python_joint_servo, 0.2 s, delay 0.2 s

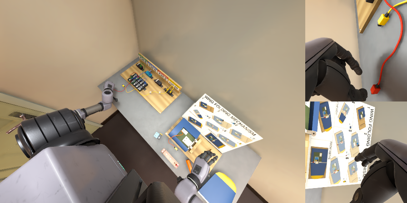R joints -40 17 137 153 31 161, 343 -266 205, 60 -62 -51, 78 60 17, 96, tips 15 -12 123, 26 105 124, 5 106 125, -16 106 122, -40 102 103. L joints -34 37 86 -37 -50 63, 228 640 60, -23 63 -74, -89 -45 -10, 15, tips 15 -26 124, 22 -67 125, 5 -44 74, -11 -40 66, -27 -38 60. Torso joints 716. Base. Head 46 69. Camera 199 40 873, 25 26 -93, 72 -70 0
right.servo_j([-0.702, 0.302, 2.400, 2.664, 0.543, 2.806])
right.gripper.move(0.096)
right.move_thumb(0.015, -0.012, 0.123)
right.move_index(0.026, 0.105, 0.124)
right.move_middle(0.005, 0.106, 0.125)
right.move_ring(-0.016, 0.106, 0.122)
right.move_little(-0.040, 0.102, 0.103)
left.servo_j([-0.600, 0.648, 1.494, -0.653, -0.879, 1.108])
left.gripper.move(0.015)
left.move_thumb(0.015, -0.026, 0.124)
left.move_index(0.022, -0.067, 0.125)
left.move_middle(0.005, -0.044, 0.074)
left.move_ring(-0.011, -0.040, 0.066)
left.move_little(-0.027, -0.038, 0.060)
torso.move(0.716)
base.move(0.000, 0.000, 0.000)
head.move(0.801, 1.198)

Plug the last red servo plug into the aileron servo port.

right.servo_j([-0.702, 0.301, 2.400, 2.664, 0.542, 2.805])
left.servo_j([-0.551, 0.632, 1.420, -0.642, -0.884, 1.120])
left.gripper.move(0.014)
left.move_index(0.022, -0.068, 0.126)
left.move_ring(-0.012, -0.041, 0.066)
left.move_little(-0.027, -0.038, 0.059)
